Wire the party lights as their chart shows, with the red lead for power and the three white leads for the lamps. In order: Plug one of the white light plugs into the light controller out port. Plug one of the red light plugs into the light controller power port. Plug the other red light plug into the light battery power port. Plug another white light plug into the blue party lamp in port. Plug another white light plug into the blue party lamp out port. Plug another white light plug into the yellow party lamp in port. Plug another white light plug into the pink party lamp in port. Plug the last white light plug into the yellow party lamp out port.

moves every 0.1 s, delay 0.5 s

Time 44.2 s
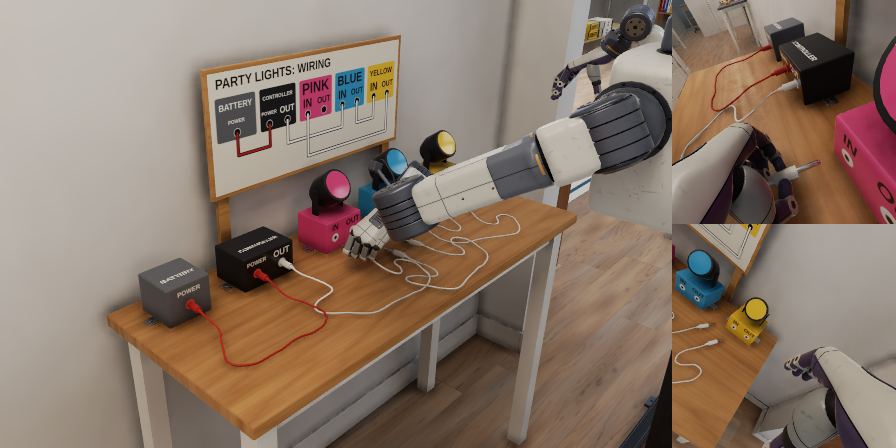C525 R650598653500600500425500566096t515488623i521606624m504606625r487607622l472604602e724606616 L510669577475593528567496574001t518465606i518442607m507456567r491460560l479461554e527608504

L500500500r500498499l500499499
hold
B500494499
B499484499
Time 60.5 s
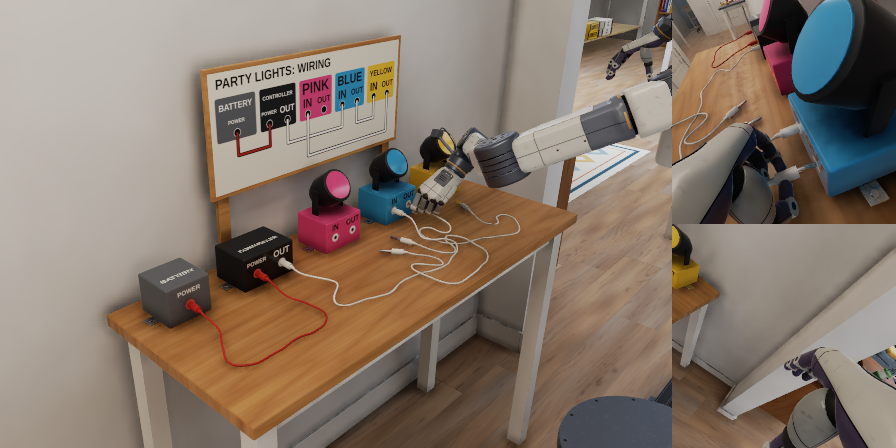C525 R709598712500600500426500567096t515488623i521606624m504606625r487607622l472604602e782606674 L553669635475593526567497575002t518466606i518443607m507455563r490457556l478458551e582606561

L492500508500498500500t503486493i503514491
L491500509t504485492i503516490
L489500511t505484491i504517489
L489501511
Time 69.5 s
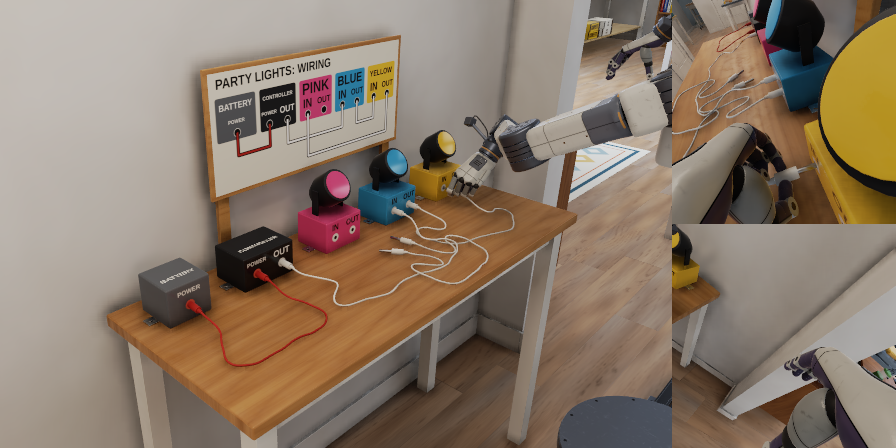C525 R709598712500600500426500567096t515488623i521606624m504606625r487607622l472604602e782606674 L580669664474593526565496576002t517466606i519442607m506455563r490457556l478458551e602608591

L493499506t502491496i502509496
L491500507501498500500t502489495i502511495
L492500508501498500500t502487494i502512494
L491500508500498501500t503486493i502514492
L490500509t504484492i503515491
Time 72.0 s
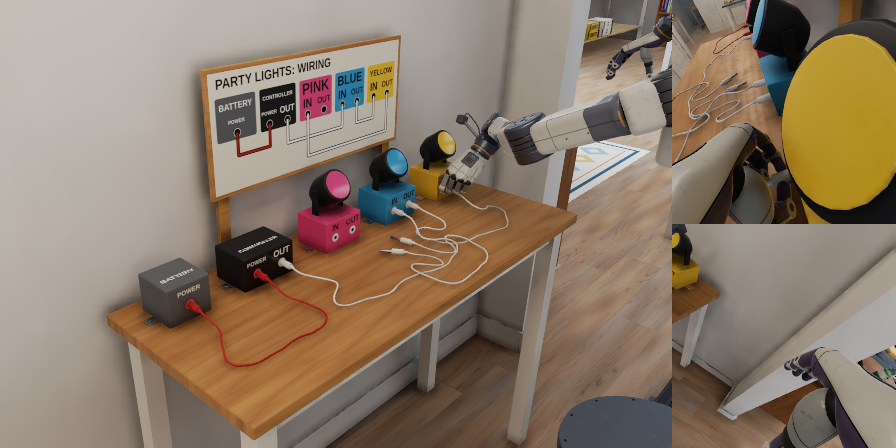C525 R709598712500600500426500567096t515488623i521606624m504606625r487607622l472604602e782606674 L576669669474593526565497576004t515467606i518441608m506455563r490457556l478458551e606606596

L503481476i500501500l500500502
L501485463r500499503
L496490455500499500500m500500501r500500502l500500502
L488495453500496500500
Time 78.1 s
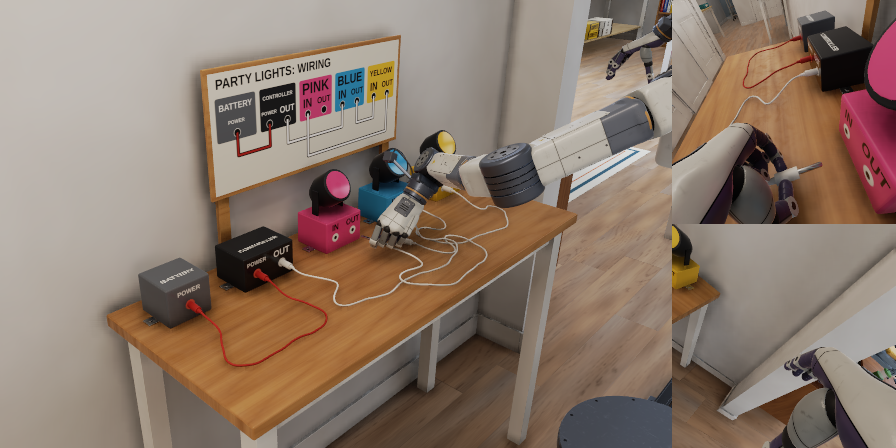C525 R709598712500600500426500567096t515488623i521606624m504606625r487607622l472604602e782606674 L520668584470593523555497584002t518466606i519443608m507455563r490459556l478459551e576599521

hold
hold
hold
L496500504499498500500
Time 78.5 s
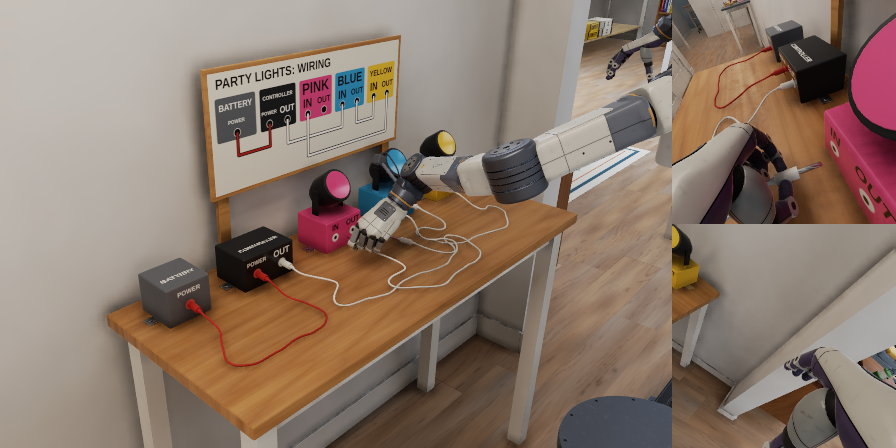C525 R709598712500600500426500567096t515488623i521606624m504606625r487607622l472604602e782606674 L511668581474593527566497575002t518466606i519443607m507455563r489457556l478458551e576596518

L491501507499497499500
L491501509499497499500
L493500507
L494499506
L494499505
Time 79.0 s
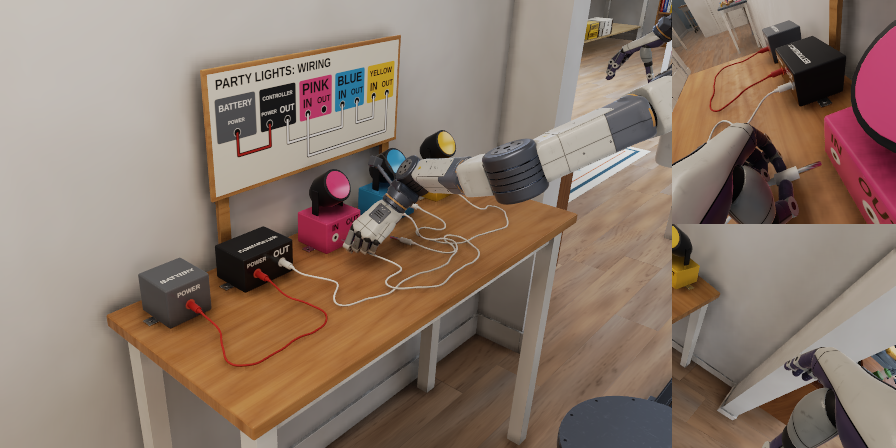C525 R709598712500600500426500567096t515488623i521606624m504606625r487607622l472604602e782606674 L509669580474593527567497574002t518466606i519443607m507455563r489457556l478458551e576597518

hold
hold
hold
hold
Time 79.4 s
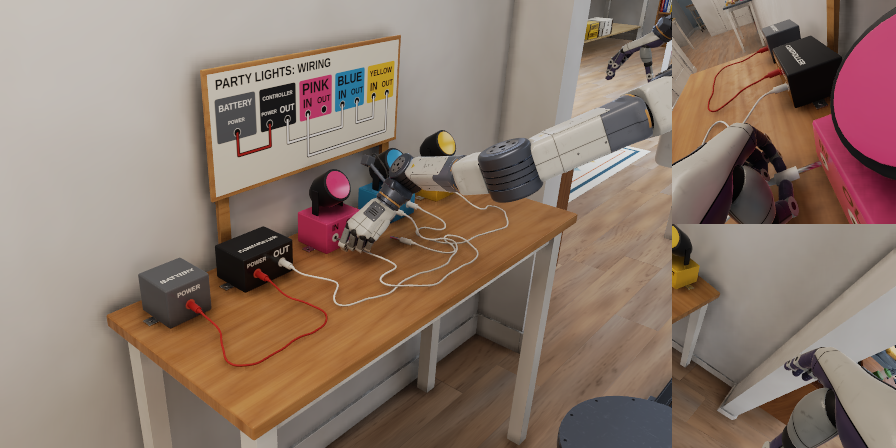C525 R708598712500600500426500567096t515488623i521606624m504606625r487607622l472604602e782606674 L506669583474593525564497577002t518466606i519443607m507455563r489457556l478458551e576598523

L498501502500499500500t501488494i502511494
L495501505500498500500t502483490i503515490
L494500507500498500500i504516490
L494499508500498500500t503482490i504517490
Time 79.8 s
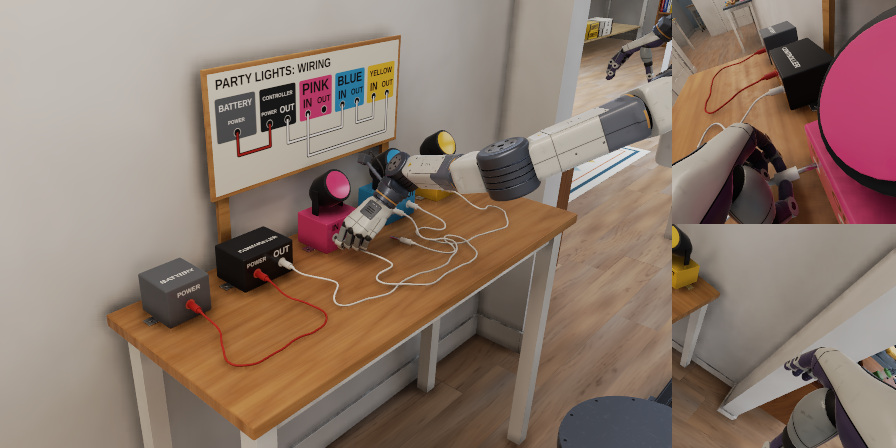C525 R709598712500600500426500567096t515488623i521606624m504606625r487607622l472604602e782606674 L505669585474593525564497577002t517466606i519443607m507455563r489457556l478458551e575598525

L493499508500498500500i504517489
L493500509500498500500
L493500509
L491499511501499501500
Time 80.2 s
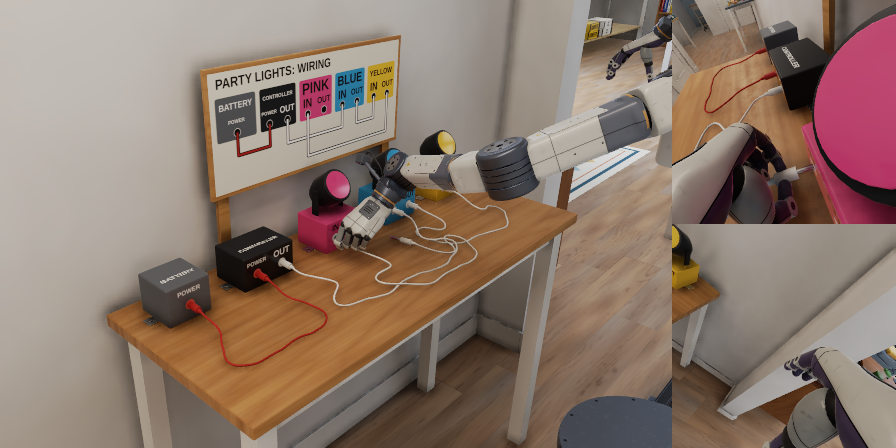C525 R709598712500600500426500567096t515488623i521606624m504606625r487607622l472604602e782606674 L504669586474593525563497578001t517465606i519443607m507455563r489457556l478458551e575598527

L490499512
L490500512500499500500
L494500510
L496499507500501500500
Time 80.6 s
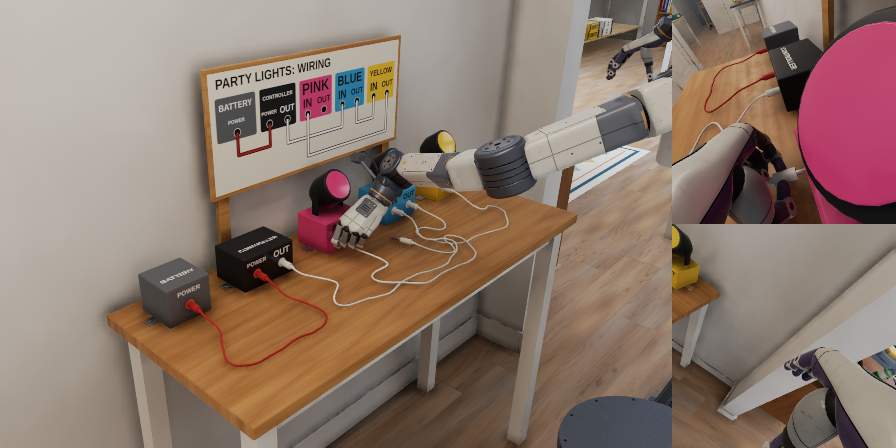C525 R709598712500600500426500567096t515488623i521606624m504606625r487607622l472604602e782606674 L502669587473593524560497580001t515465606i519443607m507455563r489457556l478458551e575599532

L499500502501504500500
L502500498501507500500e498494485
L503500498
hold
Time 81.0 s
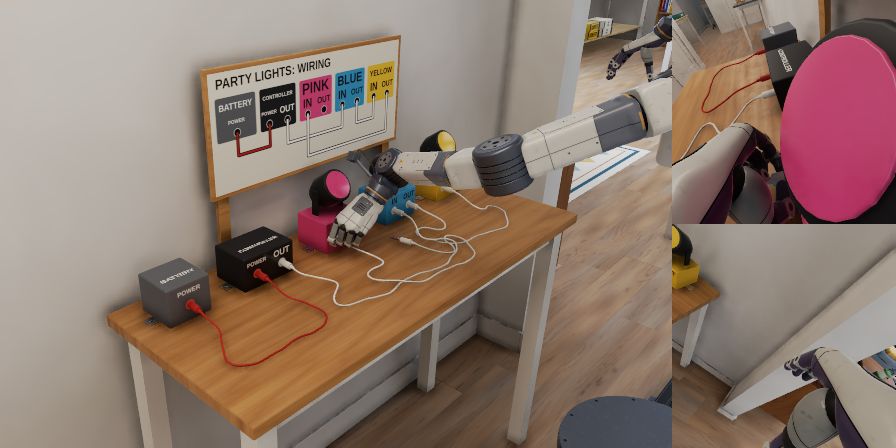C525 R709598712500600500426500567096t515488623i521606624m504606625r487607622l472604602e782606674 L500669589472593523559498581001t514465605i519443607m507455563r489457556l478458551e575600535

L502500500500501499500t502486492i503514492
Lt502485492
Lt502484491i503516491
L500500500t501491496i502508496
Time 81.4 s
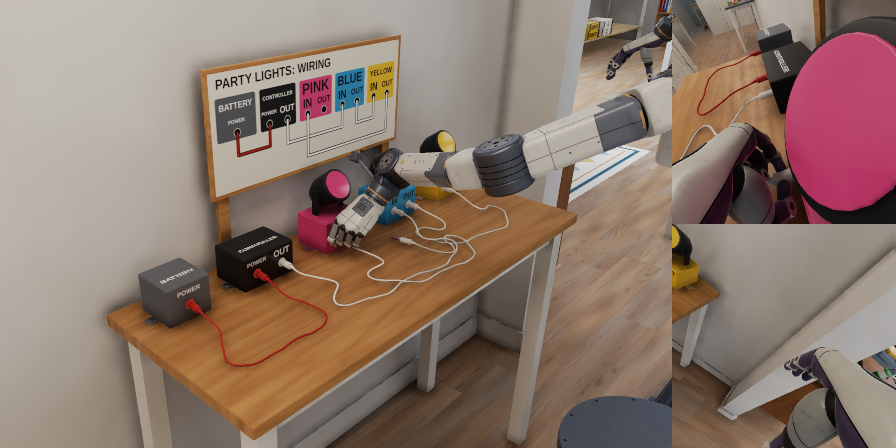C525 R708598712500600500426500567096t515488623i521606624m504606625r487607622l472604602e782606674 L500669589473593526564497577001t517465606i519443607m507455563r489457556l478458551e575598531

L499499501t500500499i500501500
L499498502t500502500i499498500
L499499502t500504501i499496499
Lt499510500i498489499m500501503r500501502l500501501
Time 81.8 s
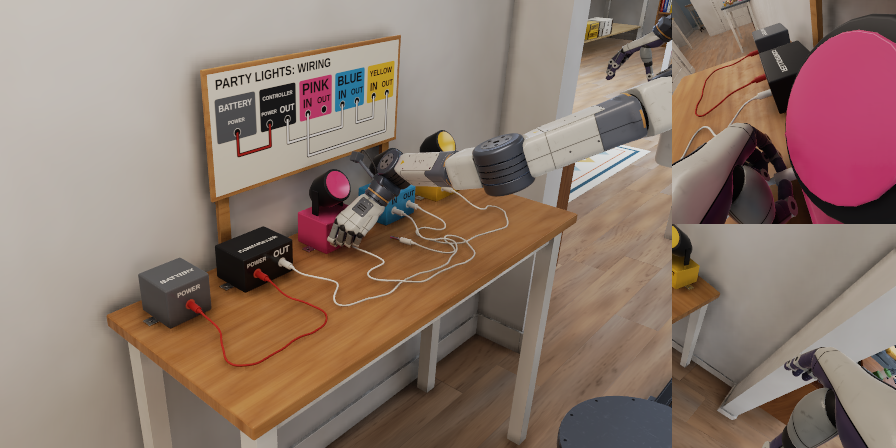C525 R709598712500600500426500567096t515488623i521606624m504606625r487607622l472604602e782606674 L500669589474593526564497576001t517465606i519443607m507455563r489457556l478458551e575598531

Lt500510500i499488499m500501507r501503503l501503503
L501496500t500505499i499492500m500502507r500501505l501502505
L502488499m500501507r500501503
L509482497t500499500i500501501m500500505r500499505
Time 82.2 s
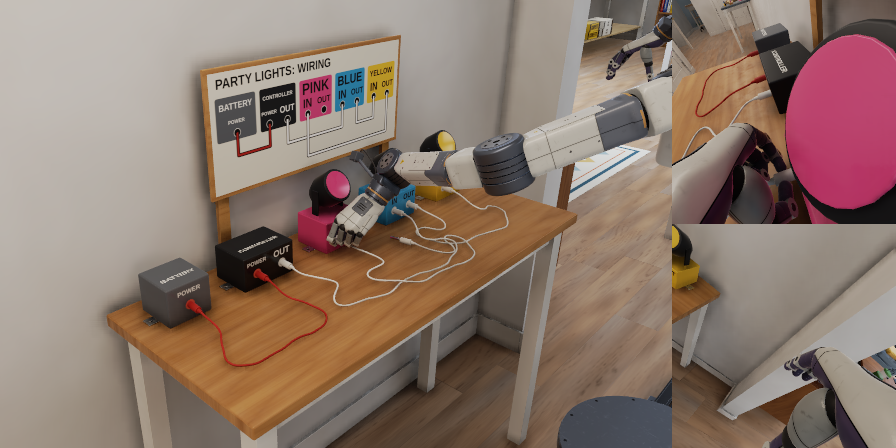C525 R709598712500600500426500567096t515488623i521606624m504606625r487607622l472604602e782606674 L500669589474593526564497577004t517467606i518441608m507455563r489457556l478458551e575598531

L520480496r500501505l500499503
L532484499
L541490503500499500500r500501503l500500502
L545496508500497500500l500500501
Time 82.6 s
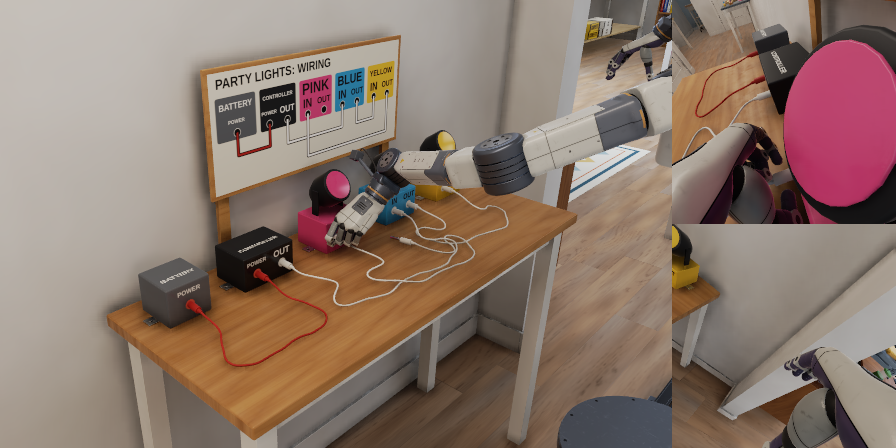C525 R709598712500600500426500567096t515488623i521606624m504606625r487607622l472604602e782606674 L500668589474593526564497576018t517476606i517430607m507457569r490459560l479461555e575598532

L546500512500496500500m500500501e501504501
L547502516500495500500l501500501e501506508
L548503518500495500500e501509514
L548504519500495500500e502512517
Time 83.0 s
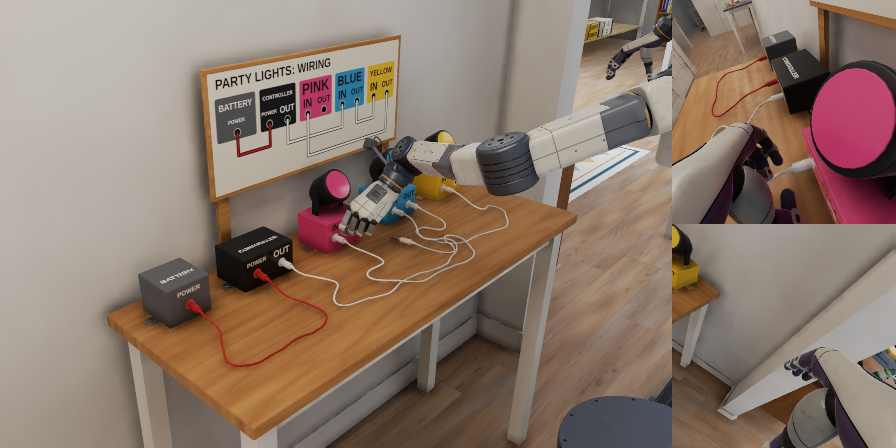C525 R709598712500600500426500567096t515488623i521606624m504606625r487607622l472604602e782606674 L510660589474593526564497577017t517476606i517431608m507457573r490460565l478460558e574595524

L546505519500495500500
L539504517500495500500
L529503512500496500500
L517501507
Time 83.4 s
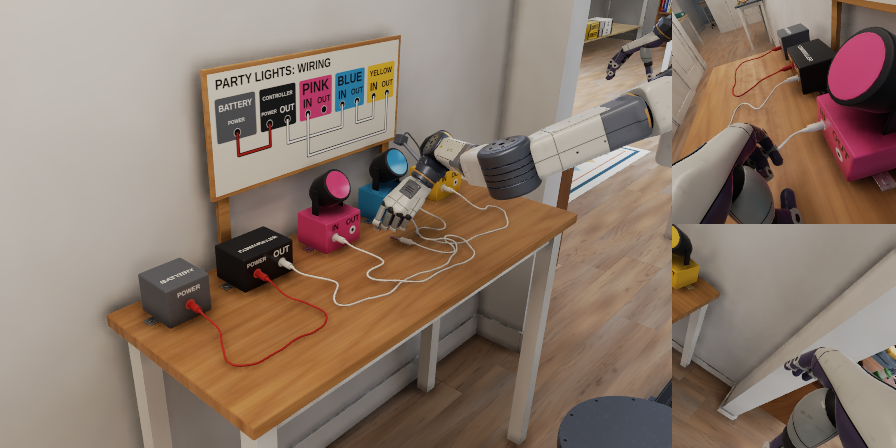C525 R709598712500600500426500567096t515488623i521606624m504606625r487607622l472604602e782606674 L529660594472593525560497580017t517475606i517431608m507457574r490460566l479460559e575597523

L508501503
hold
hold
hold
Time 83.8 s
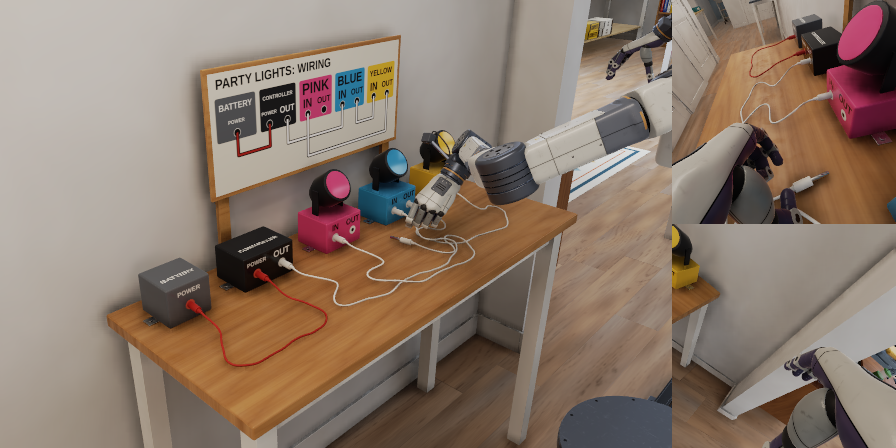C525 R709598712500600500426500567096t515488623i521606624m504606625r487607622l472604602e782606674 L546661601469592523554497584017t517475606i517431608m507457574r490460566l479460559e576602530

L495506500t500499500i500502499
L490512499t501496499i501504498m500500498r500500498l500500499
L485519499t500499500i500502500m499500500r500500499l500501500
L483522499t500496499i500503499m500500498r500500498l500500499
L486523499t500501501i500499501m500500501r500500501l500500501e502503504
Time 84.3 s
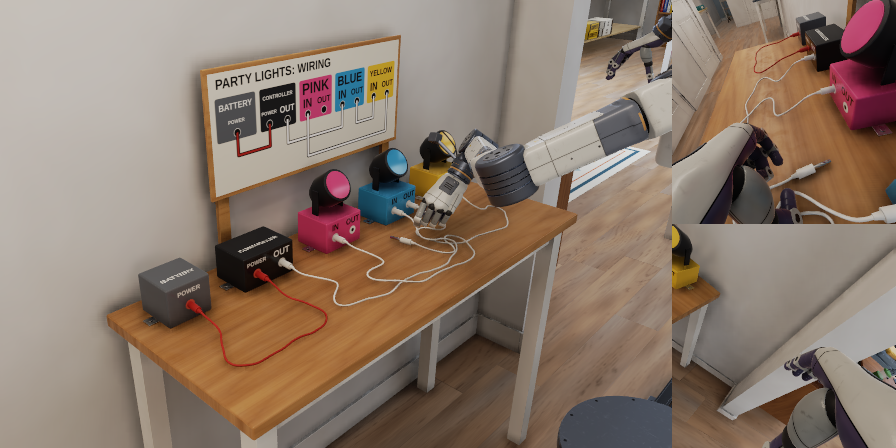C525 R709598712500600500426500567096t515488623i521606624m504606625r487607622l472604602e782606674 L549662602469592522553497585017t517475606i517431608m507457574r490460566l479460559e577604532

L491520499l500500501
L495517499
L498513499
L500508500
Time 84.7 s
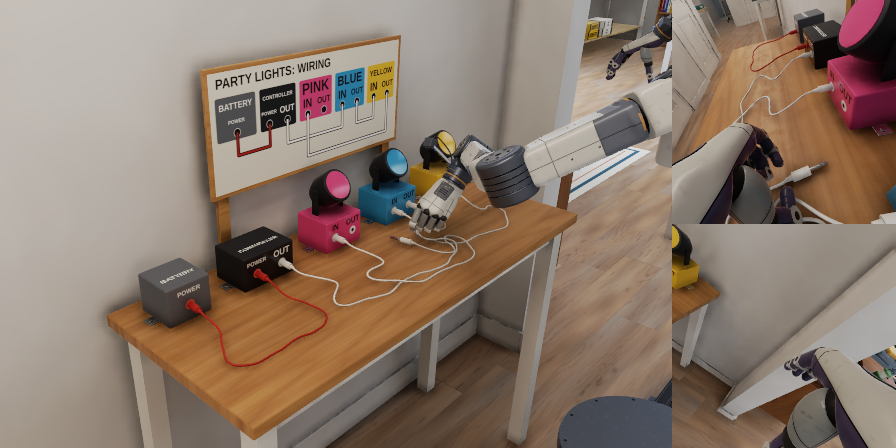C525 R709598712500600500426500567096t515488623i521606624m504606625r487607622l472604602e782606674 L546666602470593522553497585013t517473606i518434607m506457573r490460565l479461559e578605533

L500503500
hold
hold
Lt500495500i500505501
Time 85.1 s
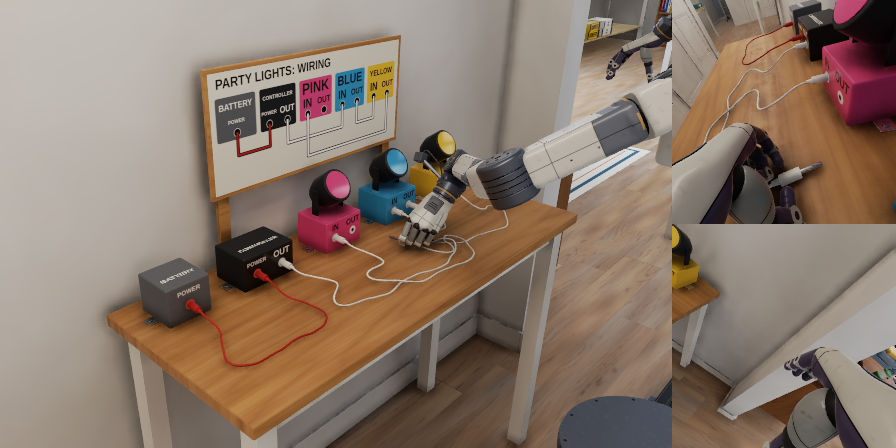C525 R709598712500600500426500567096t515488623i521606624m504606625r487607622l472604602e782606674 L541675601470593522553497585014t517474607i518433608m506457574r490460566l478461560e579607534

hold
Li500505500
Lt500497500i501505500
Li501505500
Lt500497499i501505500
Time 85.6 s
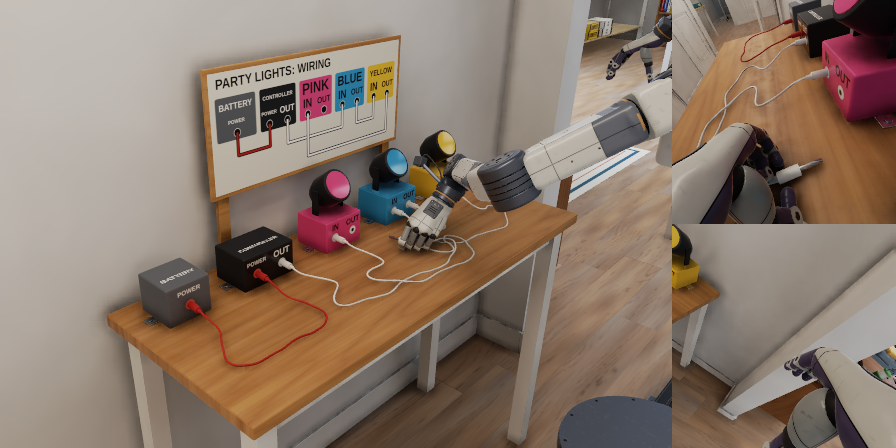C525 R709598712500600500426500567096t515488623i521606624m504606625r487607622l472604602e782606674 L541676601469593523553497585014t517474607i518433607m506457574r490460566l478461560e579608535

Lt499496499
Lt499496499i499500500
Lt500494497i501506497m500500499r500500499l500500499
Lt501487493i502513493m500500497r500500497l501500497
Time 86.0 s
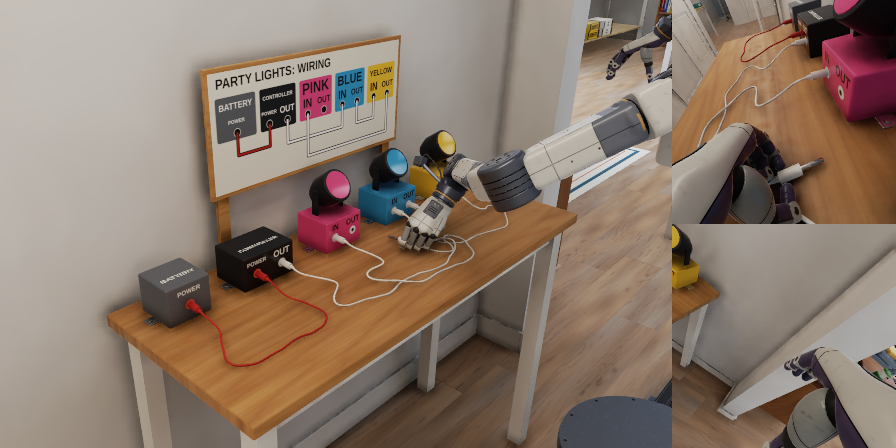C525 R709598712500600500426500567096t515488623i521606624m504606625r487607622l472604602e782606674 L541676601469593523553497585007t518470607i518439608m506457574r490460566l478461560e579607535

Lt502483490i504517489
Lt502487494i502513493m500500497r500500497l501499497
L500495500t501492496i500509496m500500497r500500497l501499497
L500488500t500494497i501507497m500500497r500500497
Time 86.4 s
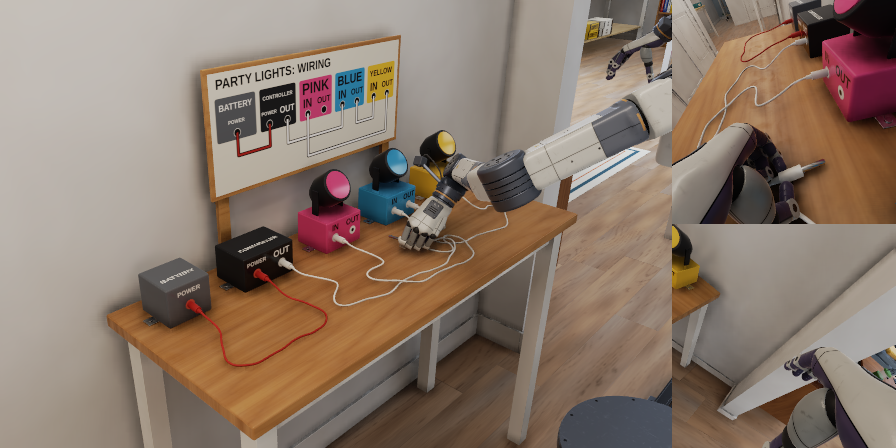C525 R709598712500600500426500567096t515488623i521606624m504606625r487607622l472604602e782606674 L541676601469592523553497585003t518467607i518442608m506457574r490460566l478461560e579607535

L499479500t500494497i501507497m500500497r500500497l500500498
L500474501i501507497m500500497r500500497l500500498
L503473503500503500500t500495498i501506497m500500497l500500498
L507475507500508500500m500500497r500499498l500499498e494488495
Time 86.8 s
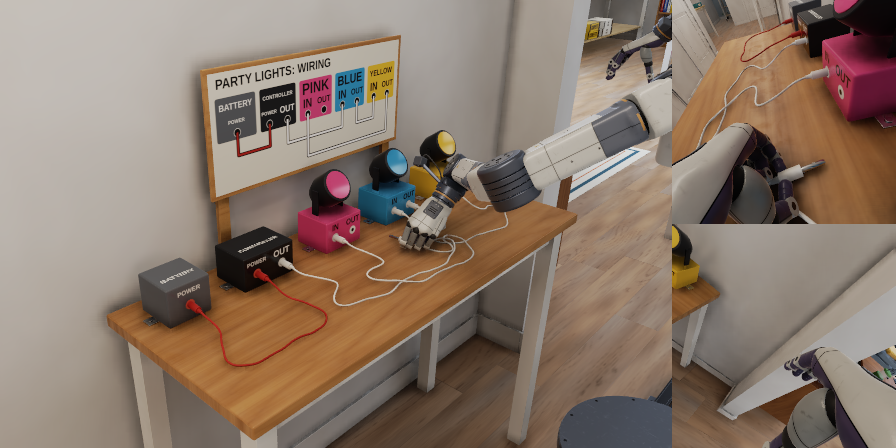C525 R709598712500600500426500567096t515488623i521606624m504606625r487607622l472604602e782606674 L541676601470593522553497585001t518466606i519444607m507457571r490460563l479460556e579608535

L509479510500511500500t500496498i501506497m500500497e494488496
L510488511499512500500t501496498m500499498
L507495507499509500500r499498499
L503498503i501505498m500499501
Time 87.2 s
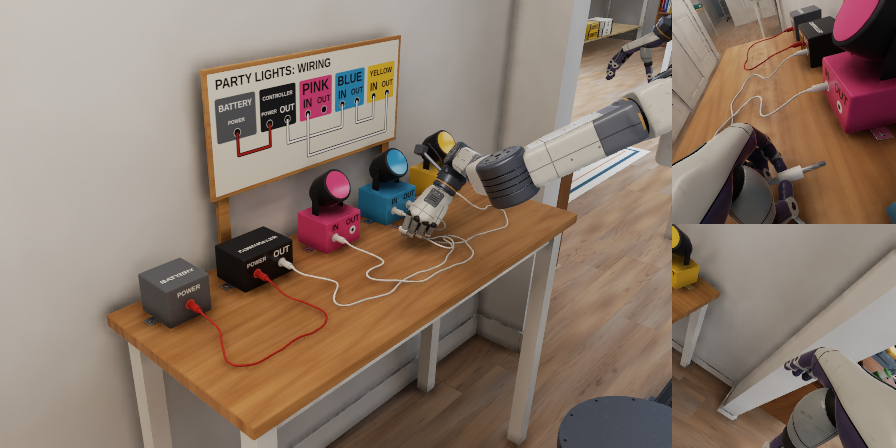C525 R709598712500600500426500567096t515488623i521606624m504606625r487607622l472604602e782606674 L541668602470593523553497585001t517466606i518443608m507456567r490460559l479460553e578605533

L501499501l500500501
Lt500496498r500500501
Lm500500501
Lt500497498 B500499500
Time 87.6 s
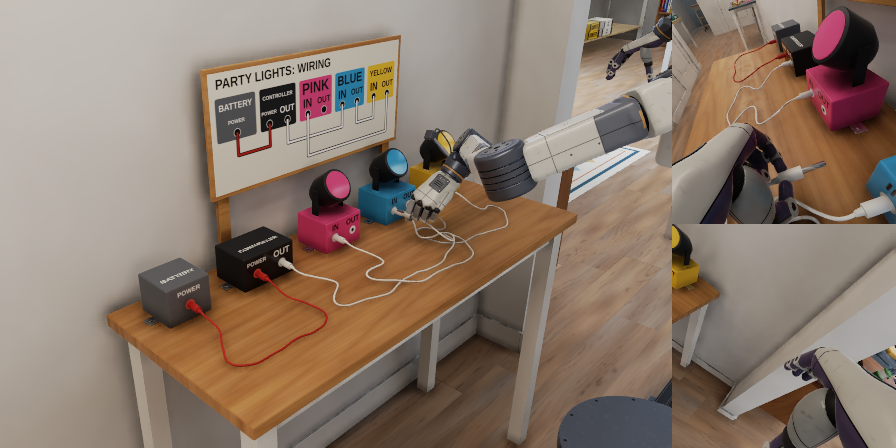C525 R709598712500600500426500567096t515488623i521606624m504606625r487607622l472604602e782606674 L545661605473593526565497576002t517467607i518443608m507456563r490459558l479459552e576601532

B500491500
Lm500501501r500500501 B499477500
L501500502500500500500l501500501 B499461500
B499451500
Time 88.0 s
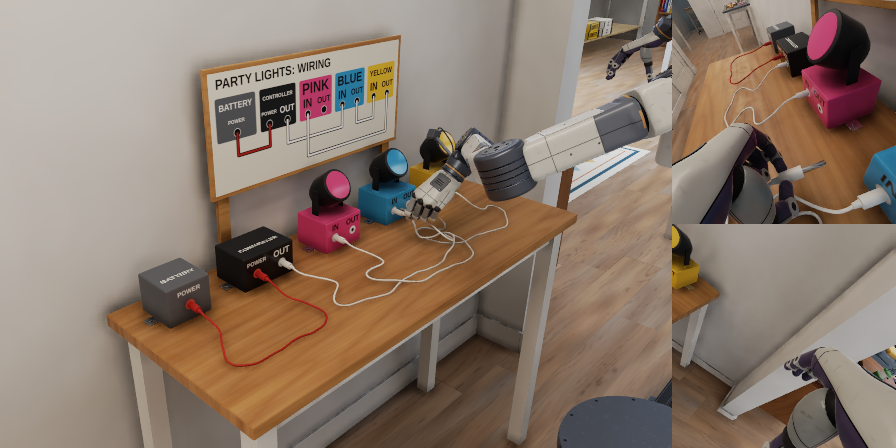C525 R709598712500600500426500567096t515488623i521606624m504606625r487607622l472604602e782606674 L546660606474593527567498574002t517467607i518443609m507455565r490458558l478459552e576601531

L503498504 B498448500
B498451500
B499461501
B500475501
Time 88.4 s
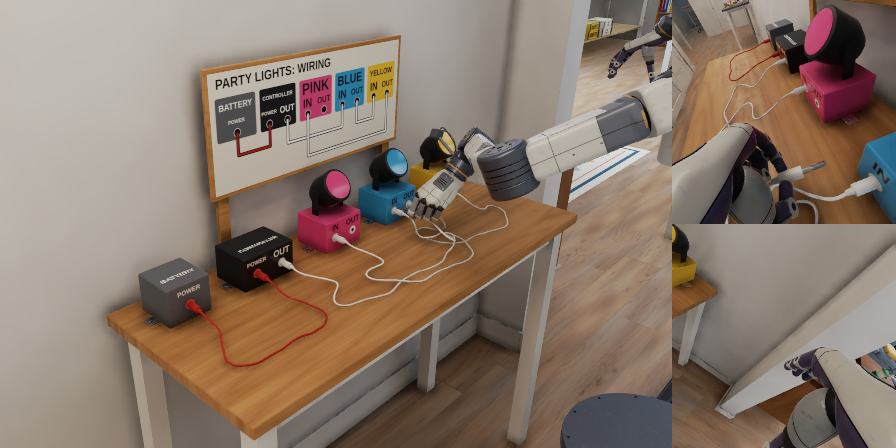C525 R712597716501600500426500567096t515488623i521606624m504606625r487607622l472604602e785606677 L549661610474593527567497574002t517467607i518443609m507456566r490458558l478459553e579601534

hold
hold
hold
hold
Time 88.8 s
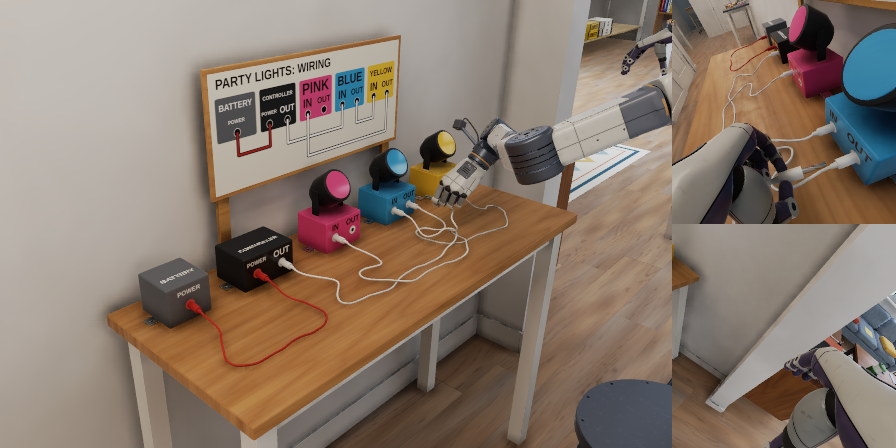C525 R729598734500600499426500567096t515488623i521606624m504606625r487607622l472604602e800606693 L566660627474593527567498574002t517467607i518443609m507456566r490458559l479459553e594601550

hold
hold
hold
hold
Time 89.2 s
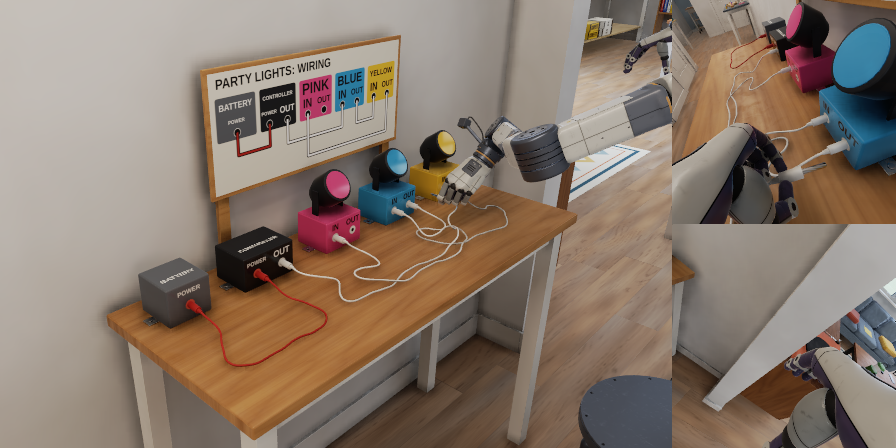C525 R731598736500600500426500567096t515488623i521606624m504606625r487607622l472604602e805606698 L568660630474593527567497575002t517467607i518443609m507456566r490458559l479459553e599601555

L500500500
L506500508
L512500517
L520501528
